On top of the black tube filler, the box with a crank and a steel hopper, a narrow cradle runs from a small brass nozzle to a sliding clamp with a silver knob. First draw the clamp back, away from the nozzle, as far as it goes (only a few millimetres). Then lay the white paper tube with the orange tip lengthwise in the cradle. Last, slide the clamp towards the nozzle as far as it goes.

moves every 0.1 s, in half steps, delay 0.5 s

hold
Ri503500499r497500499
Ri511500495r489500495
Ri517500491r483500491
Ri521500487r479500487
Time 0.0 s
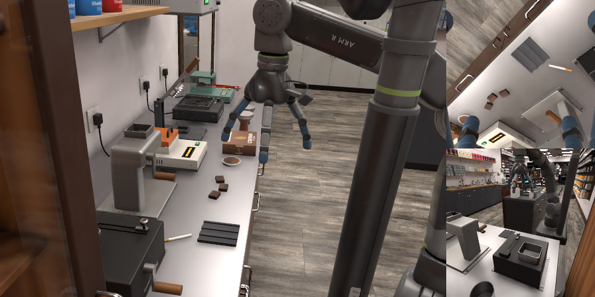C524 R525571424500600500401500516150t500414647i586500647m500586647r414500647e599541381

Ri517500489r483500489
Ri511500492r489500492
Ri507500494r493500494
hold
Rt500501500
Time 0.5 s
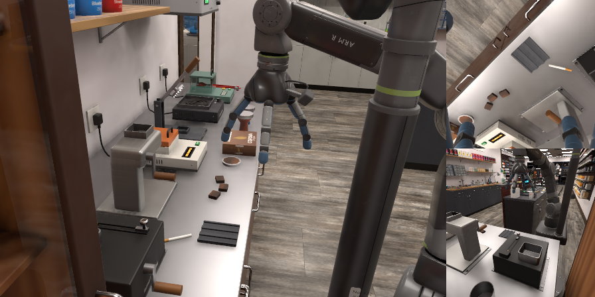C524 R525571424500600500401500516150t500414647i601500639m500586647r399500639e599541381

R488506497500494500500t500506500m500494500
R473514494502484502500t500511500m500489500
R447526489502470502500t500512500m500489500
R425538486503458505500t500509500m500490500
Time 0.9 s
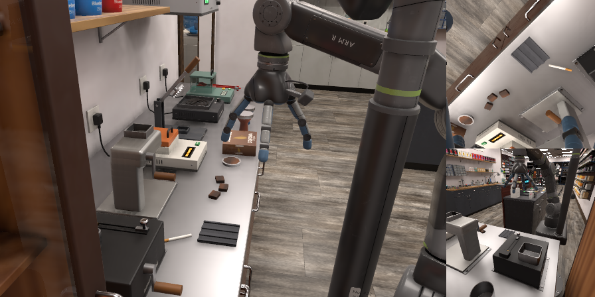C524 R525571424500600500401500516150t500414647i613500630m500586647r387500630e599541381

R406548482505448505500t500507500m500489500
R394554479507440506500t500505500m500489500
R386556478507436506500t500505500m500490500
R384556477507436506500t500506500m500489500
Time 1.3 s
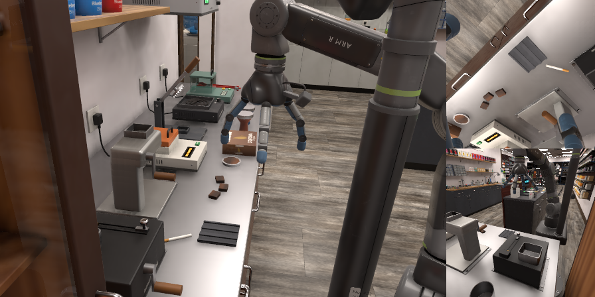C524 R521573423499600500400499509135t500425647i614500629m500575647r386500629e598541382

R382558477507436506500t500507500m500489500e432538567
R384558477509436506500t500508500m500489500
R382558477509436506500t500508500m500489500
R384558477509436506500t500508500m500488497
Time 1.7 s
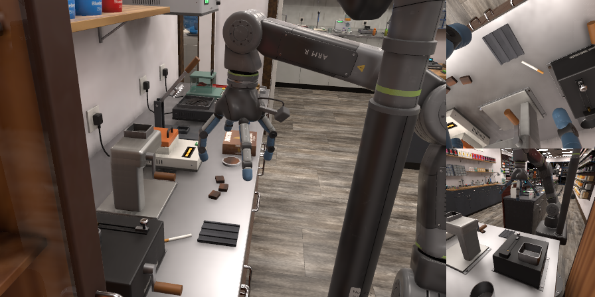C524 R505581420496600503403497477115t500433647i614500629m500563647r386500629e590543389

R390554478509438504500t500507500m500488493
R400550481509444504500t500507500m500488490
R415542484509454504500t500510498m500488488
R435532488507464504500t500512494m500489492
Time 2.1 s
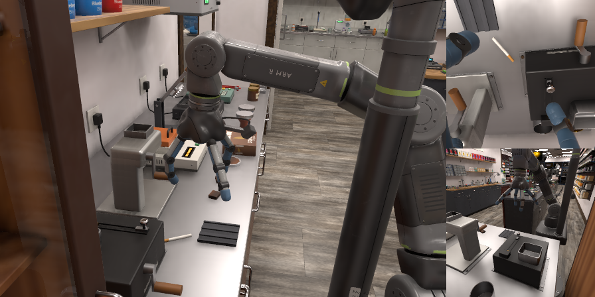C524 R485591416493600505418497443093t500442647i614500629m500551647r386500629e578549399

R459522493506476501500t500512491m500489496
R478510495t500511490m500490499
Rt500512491m500489499
Rt500510495m500494500
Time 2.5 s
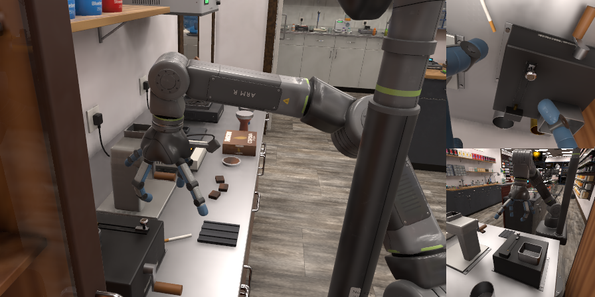C524 R468599413489599506442499419067t500452647i614500629m500535637r386500629e564557404

Rt500507498m500495500
Rt500505499
R500500500t500504500
Rt500505500
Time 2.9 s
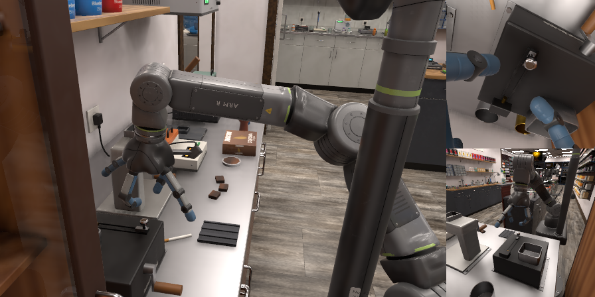C524 R462602412488599508451501413039t500468635i614500629m500522633r386500629e560559404

Rt500506500
Rt500505500
R495512503498500502500t500502498m500497498
R486526509495500503500t500501500m500499500
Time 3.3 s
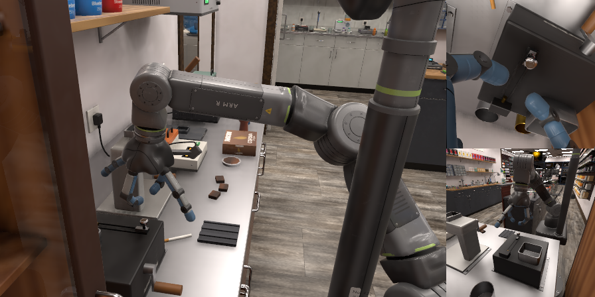C524 R462602412488599508451501413025t500476633i614500629m500517633r386500629e560559404

R476548517493498503500t500501500
R469564522493498505500m500501501
R474570517t500501500m500501500
R485568511495500503500
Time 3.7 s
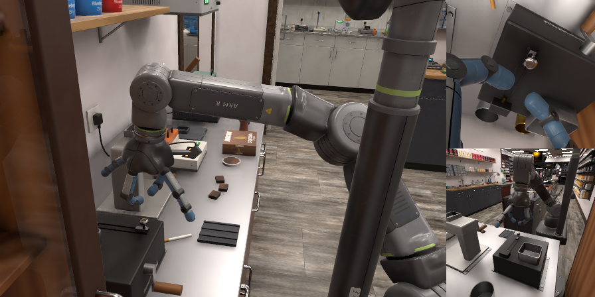C524 R462603412487599507451500413019t500482632i614500629m500516632r386500629e560559404

R502552502
R516532501
R523512497
R524504495
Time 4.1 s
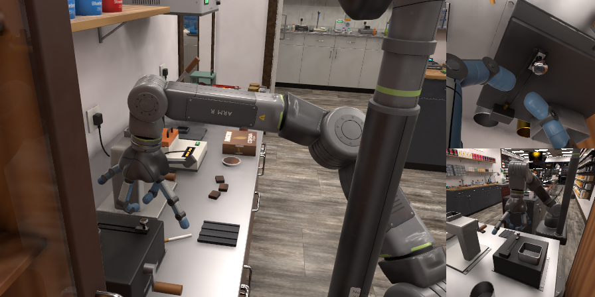C524 R458612415485599504451496413018t500482633i614500629m500517633r386500629e557564408

R517500497
R511500498e511500506
hold
Rm502499500
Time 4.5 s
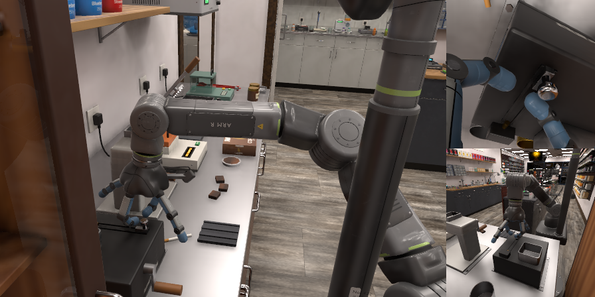C524 R459618415485599502451495413019t500483633i614500629m500517633r386500629e560564410

Rm503499500
hold
R498496500t500496500m504503499
R491482502500502500500t500495500m504505499
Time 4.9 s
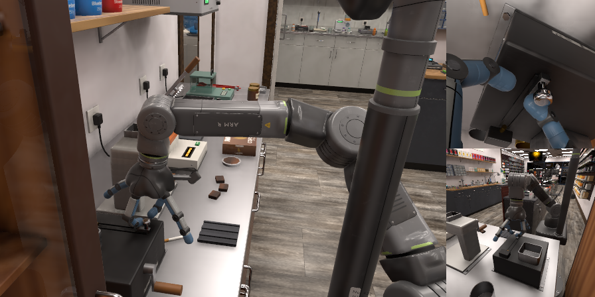C524 R461618415485599503451495413019t500483633i614500629m498518633r386500629e562563411

R488468510498504500500m505506499
R496460530492506498500
R513466556488504497500m500502500
R538488580485492495500m498499500
R556510592483478494500
R565536596481468494500
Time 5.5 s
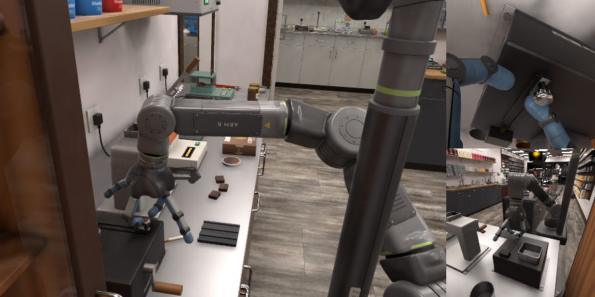C524 R461617415485599503451495413026t500479633i614500629m500521632r386500629e561564410

R564558585483468494500
R549584558487476495500
R535602526491486496500
R518604500493494496500
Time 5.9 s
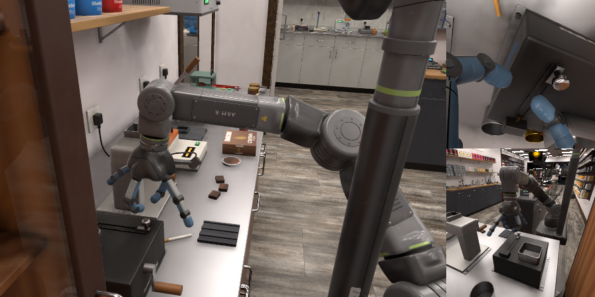C524 R463612424487599496451490413030t500478633i614500629m501523632r386500629e562567414

R511594488
R503574486498502498500
R503554488e505518513
R498530489
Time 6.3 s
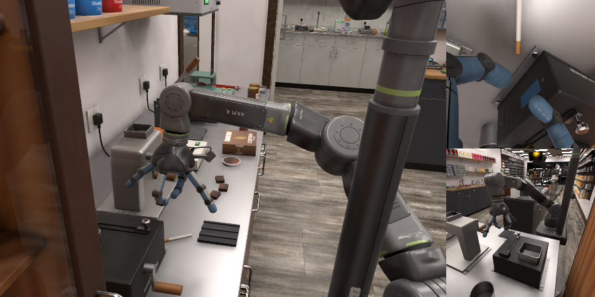C524 R473622436491598485465483408029t500478633i614500629m501522632r386500629e566574421

R498514491500500500500m500502501
hold
hold
Rm500504501
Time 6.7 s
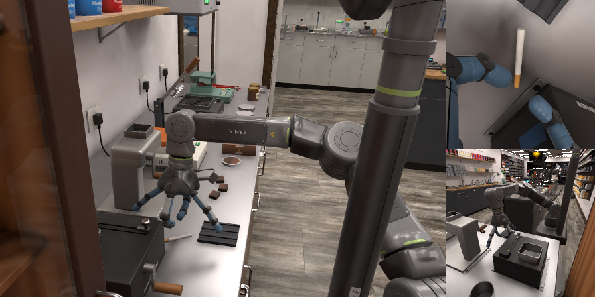C524 R475638435493598482466481408028t500478633i614500629m500521632r386500629e569577425

Rt500501500m500501501
R495504495500496500500m500499500
R493510496496494501500t500504498i498500502m500495498r502500502
R492520498493492503500t500501500i499500501m500501500r501500501
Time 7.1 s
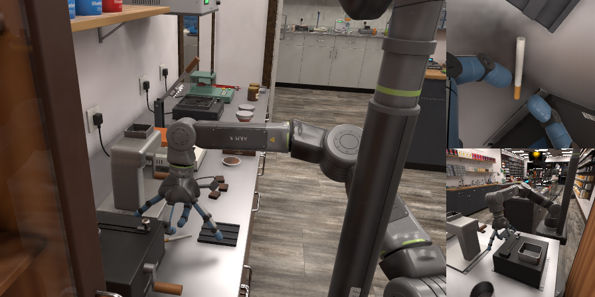C524 R475640435493598481465479408027t500478633i614500629m500520632r386500629e569579426

R494526501493492503500i501500500m500502501r499500500
R496530501493492503500
R496528499m500502502
R498520500
Rm501500500
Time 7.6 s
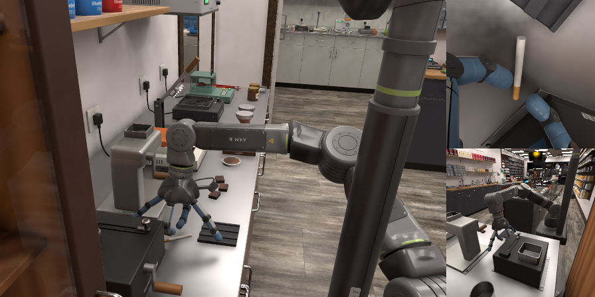C524 R475642435492597477469476408022t500480632i613500630m500518631r387500630e568581427

Rt500500501m500500499
R500506500500500500500
hold
hold
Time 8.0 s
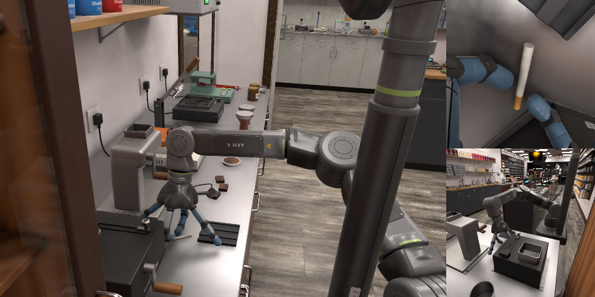C524 R474646435492597475471474408025t500480632i615500629m500521633r385500629e568584428

R498506498500500500500t500503501m500496500
R498506498502500498500t500504501m500495500
R498506498504500499500
R498506498505500497500t500504500m500495500
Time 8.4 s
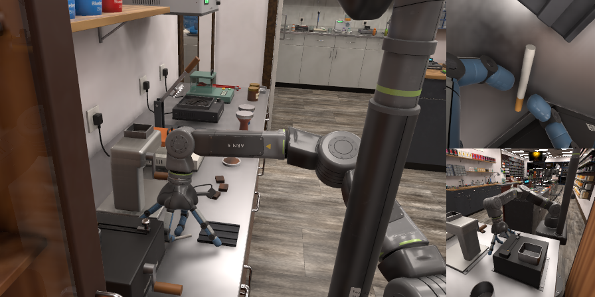C524 R474646435492597476471475408024t500481632i615500629m500520632r385500629e568583428

R500506498504500499500t500504500m500495500
R500506498505500497500t500504500m500495500
Rt500504500m500495500
R500502498t500504501m500495500
R500494500500500500500t500504501m500495500
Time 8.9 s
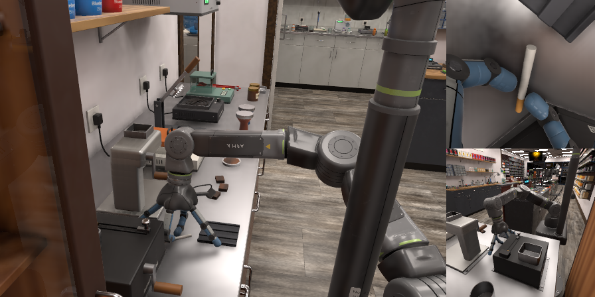C524 R474646435493597478471477407016t500485632i615500629m500516632r385500629e567583427

R500484500t500499500m500498498
R502472502500496502500t500500498i497500503m500496496r503500503
R505460505502492502500i495500504r505500504
R512444509503480505500t500504499i494500505m500496499r506500505
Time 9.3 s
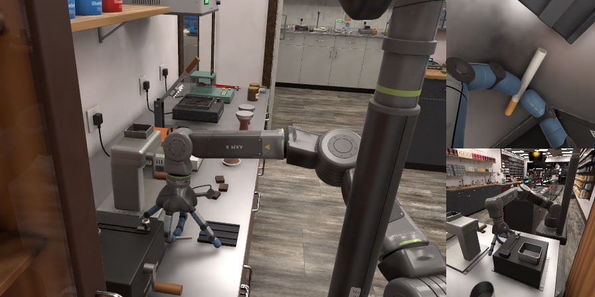C524 R474647435494598481471480406005t500490632i615500629m500511633r385500629e567582427

R518426512505468507500i495500504r505500504
R523404515508454512500i494500504r506500504
R527390516510444512500t500503498i495500504m500495497r505500504
R524392513511438515500i495500503r505500503
